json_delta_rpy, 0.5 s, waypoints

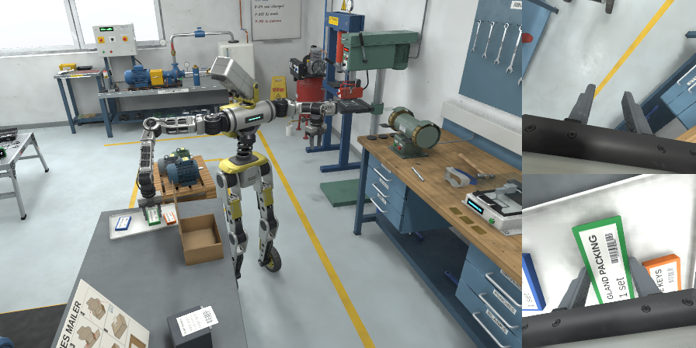R 127 -626 19, 0 0 -100, 25 97 0, 56. L 330 245 227, 0 0 -100, 0 100 0, 40. Base. Camera 1679 -1029 1007, -74 50 -46, 57 82 -3

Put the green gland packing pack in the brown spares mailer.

{"right": {"position": {"x": 2.4, "y": 2.4, "z": 54.4}, "grip": 0.43}}
